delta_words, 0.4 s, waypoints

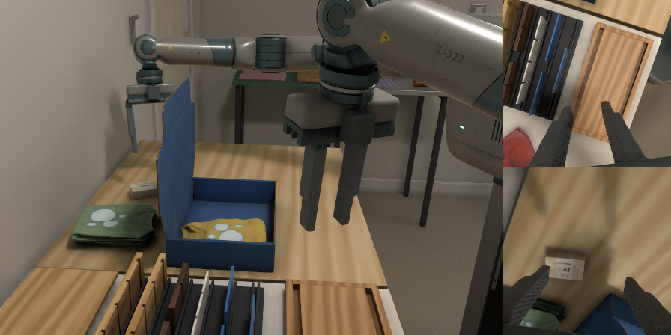R -243 444 1236, 11 95 -30, 94 0 34, 106. L 105 296 570, -4 100 9, 92 0 39, 41. Base. Camera 557, 1 37 93, 100 -3 0

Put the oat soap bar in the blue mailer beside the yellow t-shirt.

R left 18 down 7 near 16 tipaway 0 L right 0 B500500500
